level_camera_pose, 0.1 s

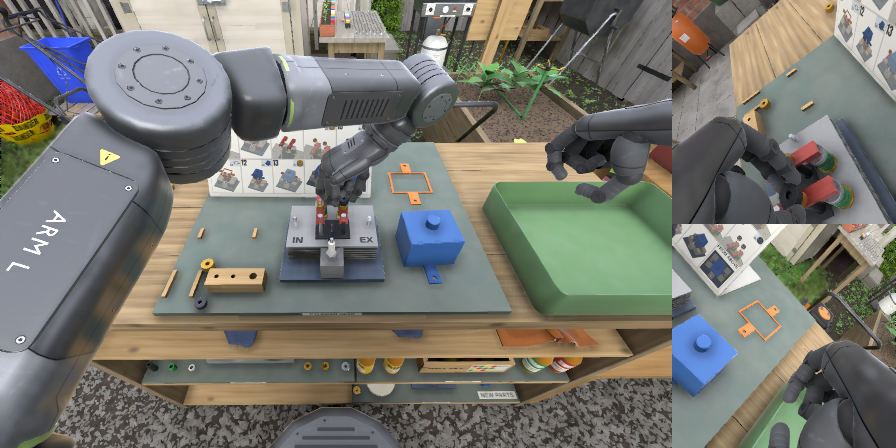R 322 247 298, 1 100 0, -26 0 97, 9, tips 17 29 107, 18 64 108, 6 44 74, -10 40 66, -21 39 59. L 11 347 392, 0 100 0, 100 0 8, 16, tips 15 -28 124, 24 -59 126, 6 -61 126, -10 -41 66, -22 -39 59. Base. Head 0 45. Camera 495, 0 73 68, 100 0 0
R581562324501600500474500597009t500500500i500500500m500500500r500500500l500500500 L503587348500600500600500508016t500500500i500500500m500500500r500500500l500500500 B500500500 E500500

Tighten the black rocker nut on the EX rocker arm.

L503587348500600500599500484000t501484496i499507497m500507497r500500497l501500497
